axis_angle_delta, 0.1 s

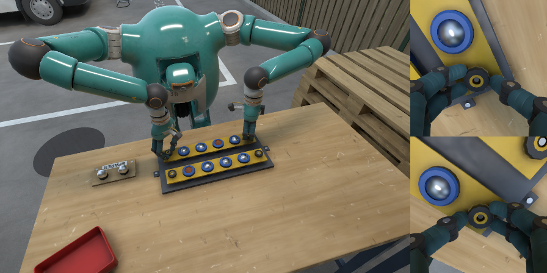R 367 -104 907, 0 -1 -100, 63 -78 1, 23, tips 0 -20 145, 12 20 146, -12 20 147. L 364 206 906, 0 0 -100, -87 48 0, 24, tips 0 21 145, 12 -21 147, -12 -20 146. Base. Camera 923 -73 1493, -70 14 -70, 24 97 -5

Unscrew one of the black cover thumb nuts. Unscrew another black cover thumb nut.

right position: -0.1 0.0 0.0; rotation: 0.18 0.29 -0.94 0.3; gripper: 0.5; thumb: 0.0 2.3 -1.1; index: 0.0 -1.8 -0.7; middle: 0.0 -2.0 -0.8
left position: -0.1 0.0 0.0; rotation: 0.05 0.56 -0.83 0.4; gripper: 0.6; thumb: 0.0 -1.9 -0.9; index: 0.0 1.6 -0.6; middle: 0.0 1.5 -0.6
